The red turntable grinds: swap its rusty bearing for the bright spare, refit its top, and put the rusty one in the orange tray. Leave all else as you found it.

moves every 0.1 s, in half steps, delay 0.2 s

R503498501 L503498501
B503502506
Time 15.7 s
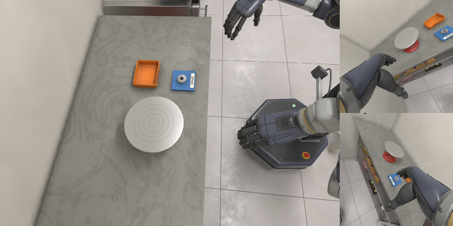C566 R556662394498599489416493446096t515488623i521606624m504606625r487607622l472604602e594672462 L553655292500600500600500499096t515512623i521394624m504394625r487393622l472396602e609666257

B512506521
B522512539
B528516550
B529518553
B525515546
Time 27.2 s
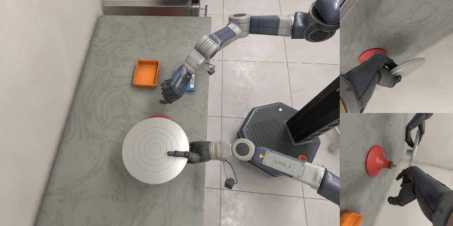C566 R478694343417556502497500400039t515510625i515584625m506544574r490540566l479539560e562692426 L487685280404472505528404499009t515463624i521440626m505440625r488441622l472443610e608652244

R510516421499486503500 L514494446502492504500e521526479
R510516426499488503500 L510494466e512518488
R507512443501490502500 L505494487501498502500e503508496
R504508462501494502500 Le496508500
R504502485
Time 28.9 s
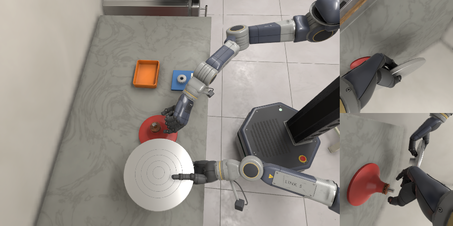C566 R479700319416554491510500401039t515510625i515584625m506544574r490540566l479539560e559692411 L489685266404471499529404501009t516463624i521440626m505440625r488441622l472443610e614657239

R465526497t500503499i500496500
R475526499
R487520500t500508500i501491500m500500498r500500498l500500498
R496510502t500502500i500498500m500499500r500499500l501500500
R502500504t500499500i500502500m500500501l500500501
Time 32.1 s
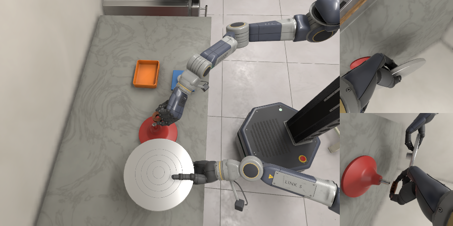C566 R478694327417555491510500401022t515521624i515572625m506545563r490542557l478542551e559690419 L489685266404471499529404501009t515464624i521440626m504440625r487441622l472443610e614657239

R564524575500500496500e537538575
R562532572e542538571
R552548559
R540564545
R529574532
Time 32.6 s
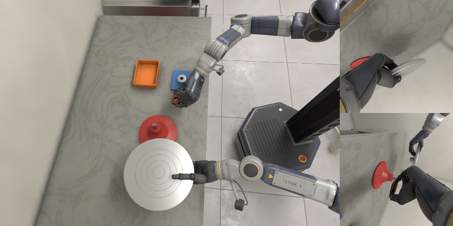C566 R495702347418557491510500401022t515521624i515572625m506545563r490542556l478542551e571703439 L489685266404471499529404501009t515464624i521440626m504440625r487441622l472443610e614657239

R522576522
R513564513
R509550509
R507538505501500497500
R505530502t500511498i502489498r500501500
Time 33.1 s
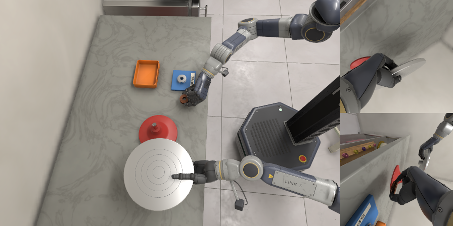C566 R500721354418557491510500401022t515521624i515572625m506545563r490542556l478542551e582716443 L489685266404471499529404501009t515464624i521440626m504440625r487441622l472443610e614657239

R503516501500500500500t500504500i501496500e503500501
Rt500499500i500501500r500499500
Rt500498500i499502500r500499500
Rt500497500i499503500
Rt500496500i500504500
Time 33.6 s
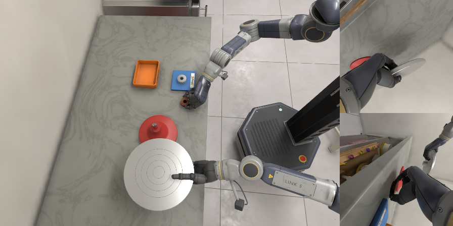C566 R501727354419558491511500401025t515520624i515574626m506545563r490542556l478542551e583717443 L489685266404471499529404501009t515464624i521440626m504440625r487441622l472443610e614657239

Rt500496500i500504500m500499505r500500503l500498503
Rt500497500m500498507r500499503l500499503
Rm500498507r500499507l501498506
Rm500500506l501500503
Rm500500504r500500504l500500503
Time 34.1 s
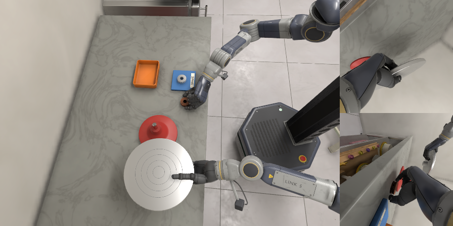C566 R501726354419558491511500401031t515515624i514579626m506543569r490540560l478540555e583717443 L489685266404471499529404501009t515464624i521440626m504440625r487441622l472443610e614657239

Rm500500503r500500502l500500502 Li500513495m499504499r502506497
Rr500500502
hold
Rl500500501 Lr500505498l500501499
hold
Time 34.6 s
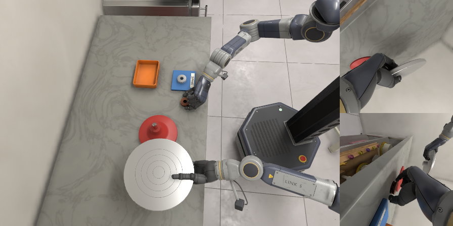C566 R501726354419558491511500401031t515515624i514579626m506543574r490540566l478540559e583717443 L489685266404471499529404501009t515464624i522441626m503440625r488441621l472444609e614657239

Rl501499501
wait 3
R503482501
R502462504t500496500i501504500
R503440516t500495500i501505500
R508428534500502500500
R512440561500510500500i500502500
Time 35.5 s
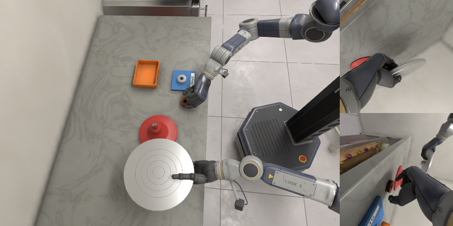C566 R501719355419558491511500401036t515512624i515582626m506543574r490540566l479539559e581713444 L489685266404471499529404501009t515464624i522441626m503440625r488441621l472444609e614657239

R514464582500518500500
R513482590500522500500t500499500
R513492585500522500500e539506534
R511494564500516500500
R507496541500510500500
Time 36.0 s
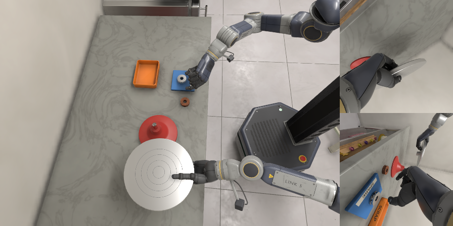C566 R504710377419558504495500400039t515509624i515584626m506543574r490540566l479539559e589712454 L489685266404471499529404501009t515464624i522441626m503440625r488441621l472444609e614657239

R503498521
R504498507
hold
Lt501489496i498514494m501505498l501500500
R503500501
R498508501500502500500
R492520502
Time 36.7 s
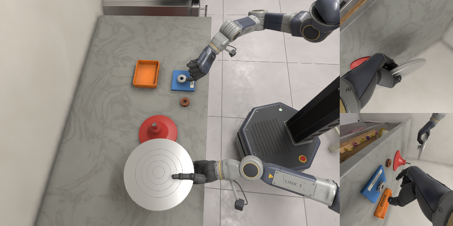C566 R505710382419558508491500400039t515509624i515584626m506543574r490540566l479539559e592713456 L489685266404471499529404501009t515464624i521441625m504440625r488441621l473443609e614657239

R485534501
R481542503
R483540502
R487532502t500504500i500496500
R490524503500500500500t500503500i500497500
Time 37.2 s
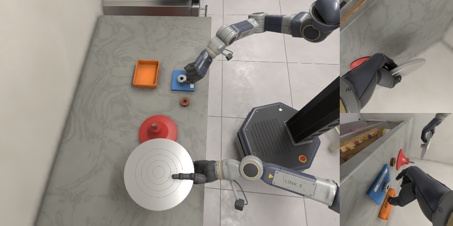C566 R500718383419558508490500401039t515509624i515584626m506543574r490540566l479539559e594717453 L489685266404471499529404501009t515464623i520441625m504440625r488441621l473443609e614657239

R494518501t500508500i500492500m500500498r500500498l500500498
R498510501t500501500i500499500m500501500r500500501l500500501
Rt500506499i500494499m500500499r500500499l500500499
Rt500498500i500502500m500500501r500500501l500500501
Rt500502500i500496500
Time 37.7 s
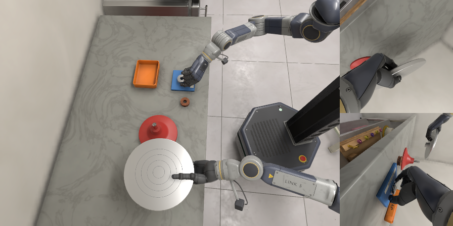C566 R498724383419558508490500401031t515515625i515578626m506543573r490540565l479539559e594719452 L489685266404471499529404501009t515464623i520441625m504440625r488441621l473443609e614657239

Rt500504500i500496500
hold
Rt500504500i499500500
Rt500504500i500501500
Rt500503500i500496500
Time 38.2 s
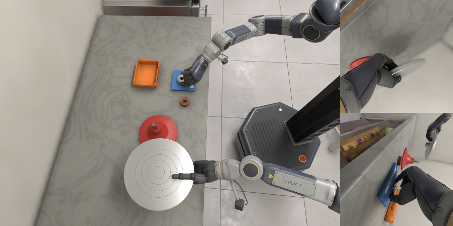C566 R498724383419559508490500401024t515520624i515575625m506543574r490540566l479539560e594719452 L489685266404471499529404501009t515464623i520441625m504440625r488441621l473443609e614657239

Rt500508499i501490499m500500498r500500498l500500498
Rt501513497i502485497m500500497r500500497l501500497
Rm500500497r500500497
Rt501515497i501485497m500500497r500500497l501501497
Rm500500497r500500497
Rm500500497r500500497l500500498
Rm500500497r500500497l500500498
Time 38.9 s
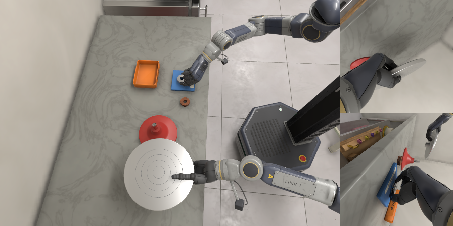C566 R498724383419559508490500401022t515521624i515572625m506543570r490540562l479540556e594719452 L489685266404471499529404501009t515464623i520441625m504440625r488441621l473443609e614657239

R503494501
R503482501i502485497m500500497r500501497l500501498
R502464499
R500440496
R499424489m500501498r500501499l500501499e460450504
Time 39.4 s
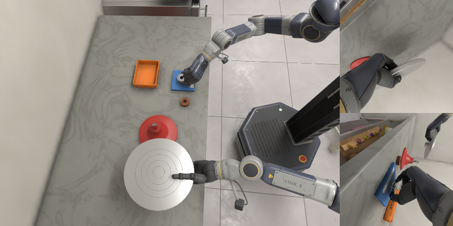C566 R498720383419558508490500401022t515521624i515572625m506543565r490541557l479541552e593717453 L489685266404471499529404501009t515464623i520441625m504440625r488441621l473443609e614657239

R490424471500496500500e446442495
R481432452500494500500
R474448433500492500500m500501500r499501499
R469460419501492502500
R467470416499490503500
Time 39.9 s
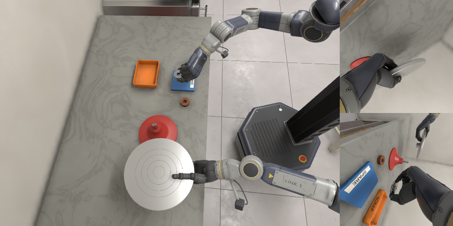C566 R493702372419559505494500400022t515521624i515572625m506545563r490542556l478542551e578703449 L489685266404471499529404501009t515464623i520441625m504440625r488441621l473443609e614657239

R467472416498490501500
R467472416498490501500
R467470416499490503500e456456433
R467472416501490502500
R468474418501490502500
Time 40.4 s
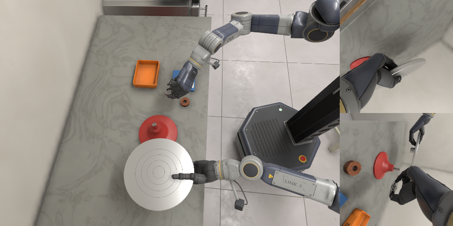C566 R484695350419559498502500400022t515521624i515572625m506545563r490542556l478542551e566696435 L489685266404471499529404501009t515464623i520441625m504440625r488441621l473443609e614657239

R470482421499492503500
R471492427498494501500
R474506435
R479512444
R484516459
